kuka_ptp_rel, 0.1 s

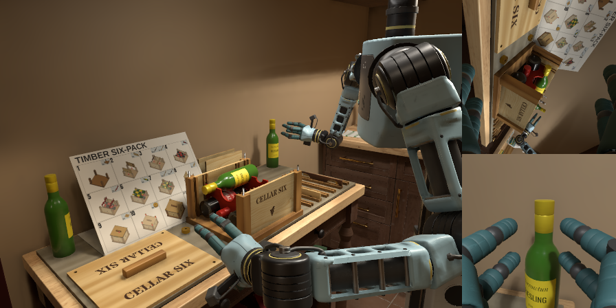R joints 43 88 -118 74 -74 -81 -82, 366 -674 211, 94 -29 16, -30 -95 2, 37, tips 19 -27 130, 19 27 131, -19 28 131, -19 -27 131. L joints -23 19 35 104 -81 79 -60, 391 331 172, 61 -73 -32, 49 3 87, 112, tips 19 66 131, 19 -66 131, -19 -66 131, -19 66 131. Torso joints 862. Base. Camera 222 889 533, 25 -93 -27, -97 -25 -3

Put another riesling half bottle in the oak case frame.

R: PTP_REL {A1 0.07, A2 -0.39, A3 0.16, A4 -0.79, A5 0.04, A6 0.42, A7 0.34}
R: GRIP(37.4)
